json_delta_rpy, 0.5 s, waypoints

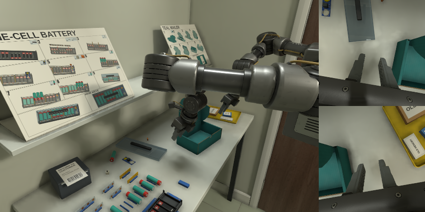R 525 -159 123, 41 1 -91, 2 -100 0, 30. L 514 241 125, 41 1 -91, 2 -100 0, 30. Base. Camera -10 840 613, 67 -63 -39, -68 -73 0

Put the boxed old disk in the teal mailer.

{"right": {"position": {"x": 62.7, "y": -64.1, "z": -17.8}, "rotation": {"roll": 0.0, "pitch": 0.0, "yaw": -29.5}, "grip": 0.63}, "left": {"position": {"x": 0.1, "y": 0.2, "z": -0.3}}}
